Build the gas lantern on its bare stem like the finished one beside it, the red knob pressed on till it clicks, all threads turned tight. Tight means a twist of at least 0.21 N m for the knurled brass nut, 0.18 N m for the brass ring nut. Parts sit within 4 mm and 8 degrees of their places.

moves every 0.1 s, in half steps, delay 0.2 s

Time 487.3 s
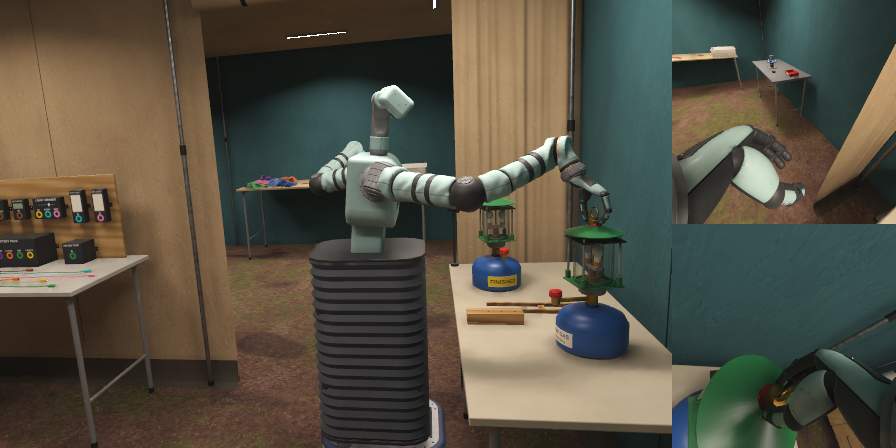C510 R662567586499600500565500424030t512518604i518560605m503560605e577547585 L550560857560574470476481405030t513482604i518439605m503440605e475555796

R497498500500444500500m500501500
R497498500500444500500
R498496501501444502500
R498496501500444500500
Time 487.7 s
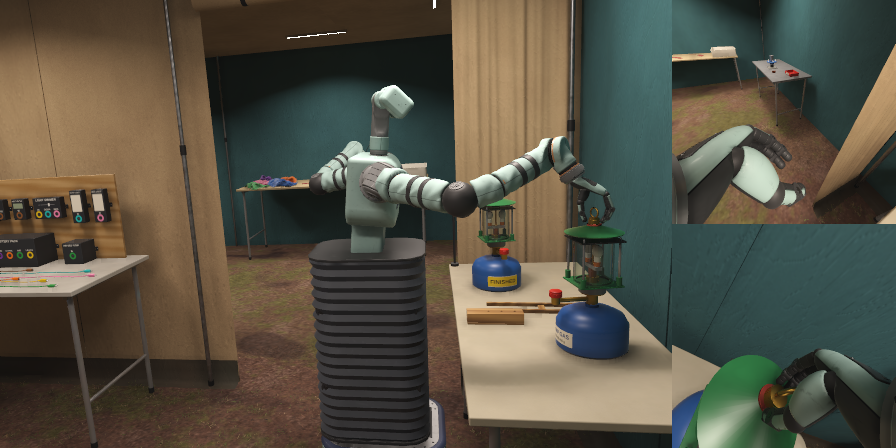C510 R662567586500600500591500459031t512517604i518561605m503560605e572549581 L550560857560574470476481405030t513482604i518439605m503440605e475555796

R497498500502444499500
R497498500502444499500
R499498498500444500500
R499498498500444500500
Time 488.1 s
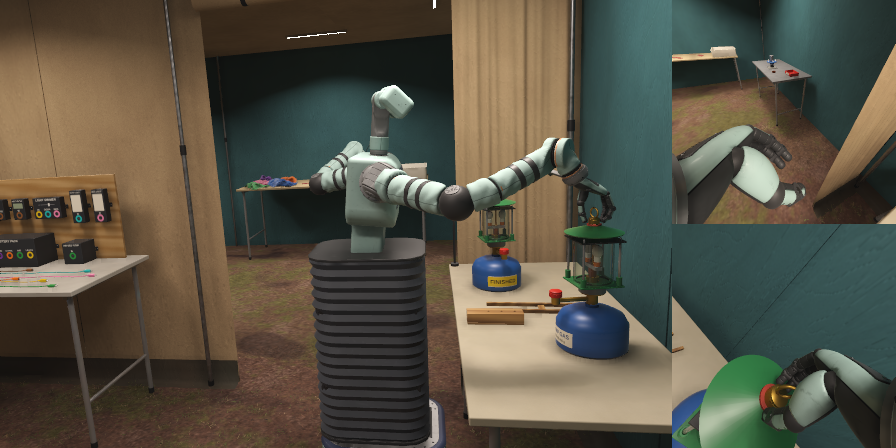C510 R662567586500600501600500501031t512517604i518561605m503561605e571550581 L550560857560574470476481405030t513482604i518439605m503440605e475555796

R498496501500444500500
R498496501500444500500
R498496501500450500500
R498498501499468498500
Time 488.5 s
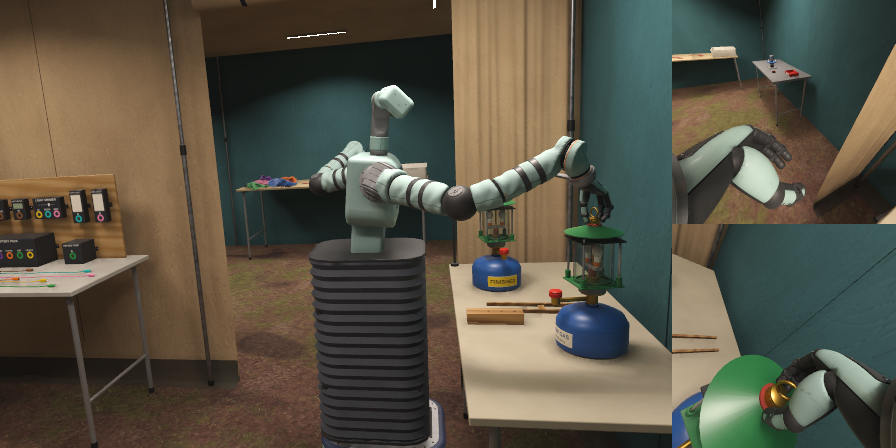C510 R662567586499600501590500543031t512517604i518561605m503561605e577549584 L550560857560574470476481405030t513482604i518439605m503440605e475555796

hold
hold
hold
Rt500505500i500495500m500495500
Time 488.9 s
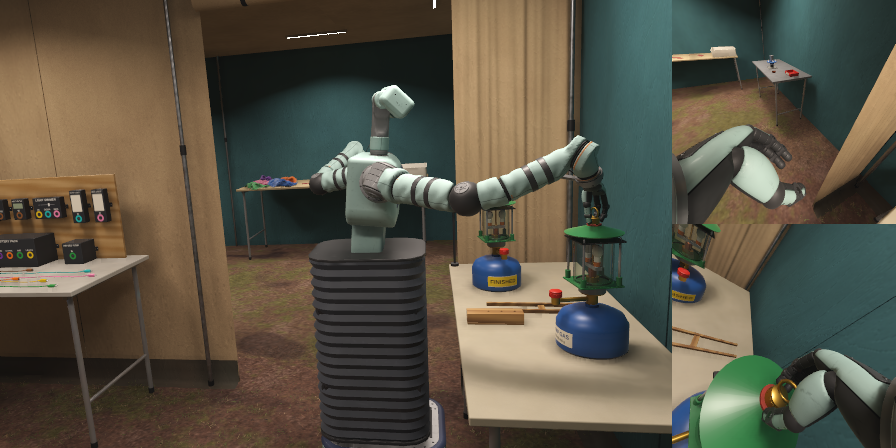C510 R662567586500600501580500560031t512517604i518561605m503561605e579548586 L550560857560574470476481405030t513482604i518439605m503440605e475555796

hold
Rt500505500i500495500
Rt500505500i500494500m500495500
Rt500499500i500499500
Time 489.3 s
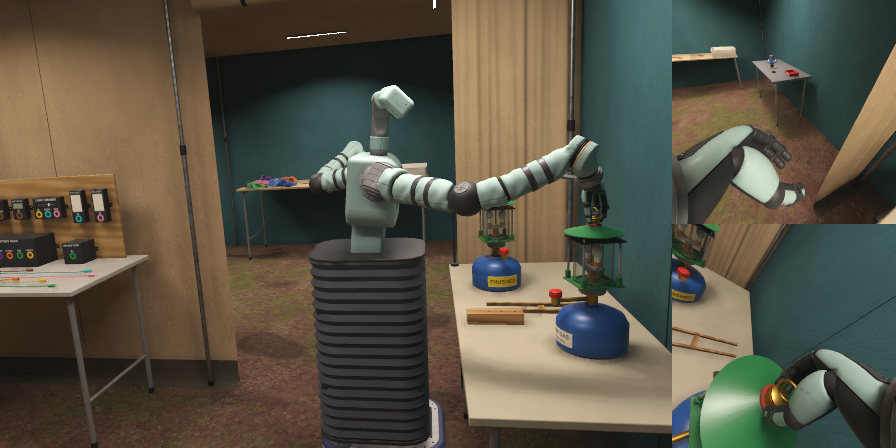C510 R662567586500600500581500559022t513522605i518556606m503556605e579548586 L550560857560574470476481405030t513482604i518439605m503440605e475555796

Rt500501500i500498500m501500500
Rt501506498i500495498m501500499
Rt501511498i499492498m500498499
R497496500498512501500t501509498i499493498
R497496500498536501500
R497496500500552500500
R499496498500554500500t501509498i500493498
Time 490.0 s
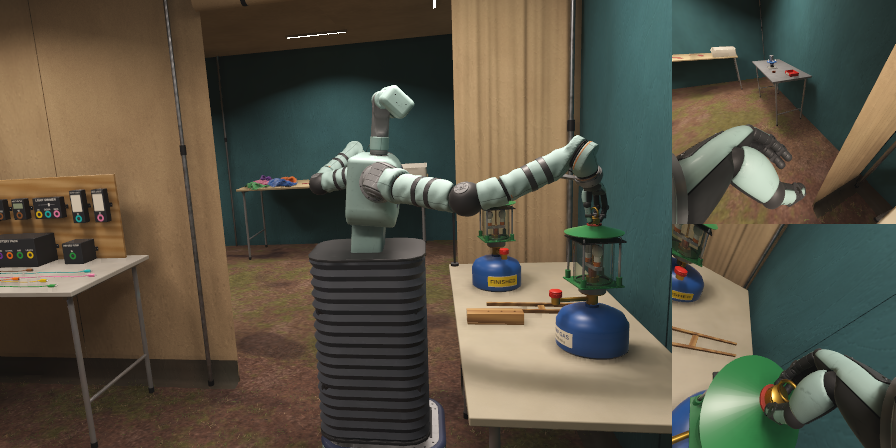C510 R662567586499600500585501553020t513523604i518555606m503555605e577549585 L550560857560574470476481405030t513482604i518439605m503440605e475555796

R499496498500554500500t501510497i500492498m501497499e479508488
R497496500500556500500t501512497i500491498m501496499
R499496498500556500500
R499496498500556500500t502511497i499491497
